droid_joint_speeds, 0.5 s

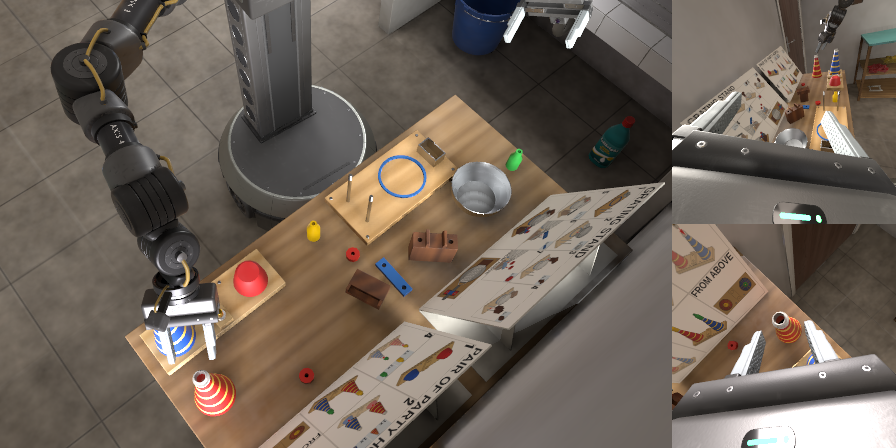R joints 103 54 -106 58 -59 -9 -59, 691 -632 204, 51 -27 -82, -47 -88 0, 55. L joints 45 47 -16 112 -56 10 -132, 573 202 336, 44 -89 -14, -83 -34 -43, 110. Torso joints 708. Camera 1007 -595 1190, -34 27 -90, 57 82 3

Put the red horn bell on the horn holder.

[-0.04, -0.06, 0.00, -0.08, 0.05, 0.00, 0.02, 0.50, 0.00, 0.00, 0.00, -0.01, 0.00, 0.00, -0.01, 0.00, 0.000]
